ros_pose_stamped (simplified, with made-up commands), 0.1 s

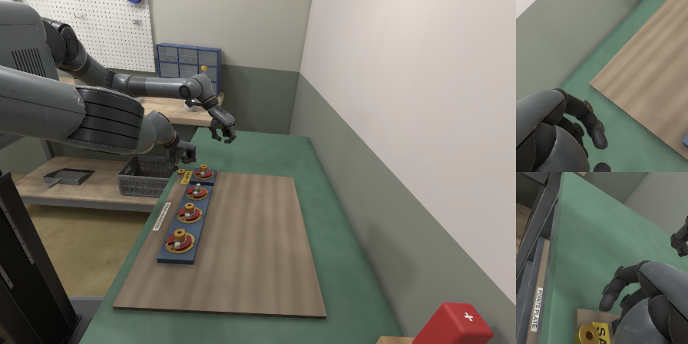R 360 289 40, 2 1 -100, 51 86 2, 23, tips 17 19 108, 26 74 109, 6 44 75, -13 40 67. L 499 388 109, 0 0 -100, -96 29 0, 5, tips 17 -31 107, 25 -62 109, 6 -43 74, -13 -40 67. Base. Camera 558 -513 512, 9 86 -51, 99 -4 10
right_pose: {position: {x: 0.3596, y: 0.2894, z: 0.0403}, orientation: {x: 0.265, y: 0.964, z: 0.006, w: 0.006}}
right_gripper: {position: 0.0233}
right_thumb: {thumb_x: 0.0169, thumb_y: 0.0191, thumb_z: 0.1077}
right_index: {index_x: 0.0264, index_y: 0.0736, index_z: 0.1086}
right_middle: {middle_x: 0.0056, middle_y: 0.0441, middle_z: 0.0746}
right_ring: {ring_x: -0.0131, ring_y: 0.0402, ring_z: 0.0665}
left_pose: {position: {x: 0.4993, y: 0.3875, z: 0.1086}, orientation: {x: -0.596, y: 0.803, z: 0.000, w: 0.001}}
left_gripper: {position: 0.0048}
left_thumb: {thumb_x: 0.0173, thumb_y: -0.0311, thumb_z: 0.1074}
left_index: {index_x: 0.0253, index_y: -0.0616, index_z: 0.1089}
left_middle: {middle_x: 0.0056, middle_y: -0.0433, middle_z: 0.0745}
left_ring: {ring_x: -0.0131, ring_y: -0.0405, ring_z: 0.0665}
base: {forward: 0.0000, left: 0.0000, turn_left: 0.000}

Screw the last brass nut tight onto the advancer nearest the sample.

right_pose: {position: {x: 0.3595, y: 0.2907, z: 0.0351}, orientation: {x: 0.260, y: 0.966, z: 0.011, w: 0.004}}
right_gripper: {position: 0.0229}
right_thumb: {thumb_x: 0.0165, thumb_y: 0.0192, thumb_z: 0.1076}
right_index: {index_x: 0.0267, index_y: 0.0737, index_z: 0.1085}
right_middle: {middle_x: 0.0056, middle_y: 0.0441, middle_z: 0.0747}
right_ring: {ring_x: -0.0131, ring_y: 0.0402, ring_z: 0.0666}
left_pose: {position: {x: 0.4992, y: 0.3869, z: 0.1089}, orientation: {x: -0.596, y: 0.803, z: -0.001, w: 0.001}}
left_gripper: {position: 0.0050}
left_thumb: {thumb_x: 0.0173, thumb_y: -0.0306, thumb_z: 0.1079}
left_index: {index_x: 0.0250, index_y: -0.0615, index_z: 0.1088}
left_middle: {middle_x: 0.0056, middle_y: -0.0433, middle_z: 0.0746}
left_ring: {ring_x: -0.0132, ring_y: -0.0404, ring_z: 0.0666}
